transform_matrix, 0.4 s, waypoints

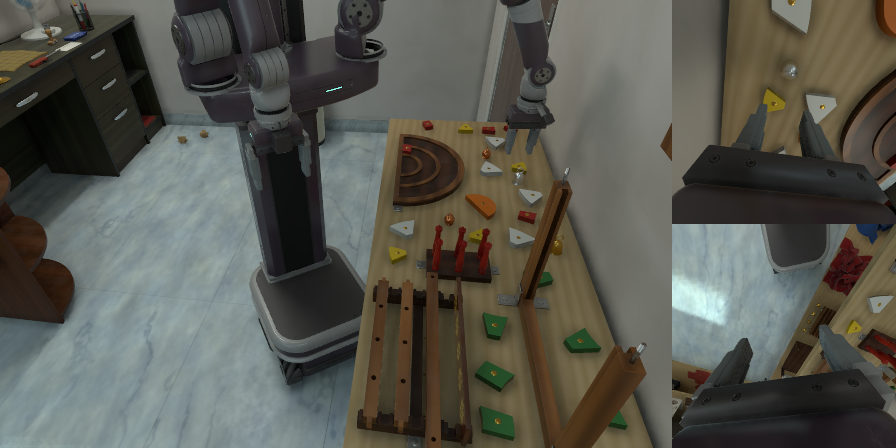R 326 -127 232, 0 0 -100, 0 100 0, 94. L 288 567 78, -1 -1 -100, -45 -89 1, 46. Base. Camera 1078 -322 745, -71 29 -65, 41 91 -4
right matrix: -1.000 0.000 -0.001 0.326 0.000 1.000 -0.002 -0.127 0.001 -0.002 -1.000 0.232; gripper: 0.094
left matrix: 0.894 -0.449 -0.007 0.288 -0.449 -0.894 -0.008 0.567 -0.002 0.010 -1.000 0.078; gripper: 0.046
base: 0.000 0.000 0.000

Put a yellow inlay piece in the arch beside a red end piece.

right matrix: -1.000 0.000 -0.001 0.326 0.000 1.000 -0.001 -0.128 0.001 -0.001 -1.000 0.232
left matrix: 0.872 -0.490 -0.002 0.297 -0.490 -0.872 -0.003 0.577 0.000 0.004 -1.000 0.078
